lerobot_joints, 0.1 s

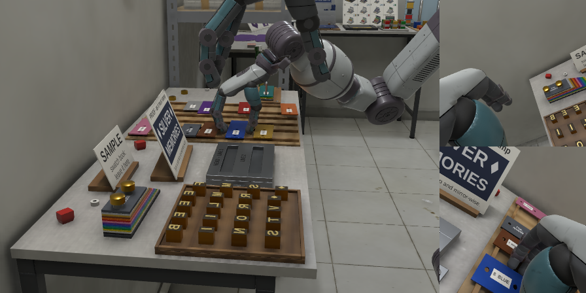R joints 51 27 -30 119 16 -92 36, 688 -122 27, 2 1 -100, 100 4 2, 45, tips 21 24 153, 30 90 154, 6 90 154. L joints 61 95 -23 127 72 -70 50, 579 469 292, 0 0 -100, -98 -20 0, 119, tips 22 14 152, 30 -130 154, 6 -130 154. Torso joints 440. Base. Camera 544 1114 415, 14 -93 -34, -99 -15 0
{"right_j1.pos": 51.5, "right_j2.pos": 26.8, "right_j3.pos": -30.1, "right_j4.pos": 118.6, "right_j5.pos": 16.3, "right_j6.pos": -91.6, "right_j7.pos": 36.2, "right_grip.pos": 38, "right_thumb_x.pos": 21.2, "right_thumb_y.pos": 24.2, "right_thumb_z.pos": 153.1, "right_index_x.pos": 30.1, "right_index_y.pos": 89.8, "right_index_z.pos": 154.1, "right_middle_x.pos": 5.7, "right_middle_y.pos": 89.8, "right_middle_z.pos": 154.4, "left_j1.pos": 60.8, "left_j2.pos": 95.2, "left_j3.pos": -23.5, "left_j4.pos": 126.9, "left_j5.pos": 72.5, "left_j6.pos": -70.5, "left_j7.pos": 49.8, "left_grip.pos": 100, "left_thumb_x.pos": 21.6, "left_thumb_y.pos": 13.5, "left_thumb_z.pos": 151.9, "left_index_x.pos": 29.9, "left_index_y.pos": -129.7, "left_index_z.pos": 153.6, "left_middle_x.pos": 5.8, "left_middle_y.pos": -130.2, "left_middle_z.pos": 154.5, "t1.pos": 440.2, "forward.pos": 0.0, "left.pos": 0.0, "turn_left.pos": 0.0}

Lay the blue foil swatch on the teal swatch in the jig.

{"right_j1.pos": 51.3, "right_j2.pos": 26.9, "right_j3.pos": -30.2, "right_j4.pos": 118.8, "right_j5.pos": 15.9, "right_j6.pos": -91.2, "right_j7.pos": 36.3, "right_grip.pos": 25, "right_thumb_x.pos": 22.1, "right_thumb_y.pos": 28.5, "right_thumb_z.pos": 152.7, "right_index_x.pos": 30.0, "right_index_y.pos": 88.2, "right_index_z.pos": 154.2, "right_middle_x.pos": 5.8, "right_middle_y.pos": 89.0, "right_middle_z.pos": 154.1, "left_j1.pos": 60.8, "left_j2.pos": 95.1, "left_j3.pos": -23.4, "left_j4.pos": 126.9, "left_j5.pos": 72.4, "left_j6.pos": -70.6, "left_j7.pos": 49.8, "left_grip.pos": 100, "left_thumb_x.pos": 21.6, "left_thumb_y.pos": 13.5, "left_thumb_z.pos": 151.9, "left_index_x.pos": 29.9, "left_index_y.pos": -129.7, "left_index_z.pos": 153.6, "left_middle_x.pos": 5.8, "left_middle_y.pos": -130.2, "left_middle_z.pos": 154.5, "t1.pos": 440.0, "forward.pos": 0.1, "left.pos": -0.1, "turn_left.pos": 0.0}
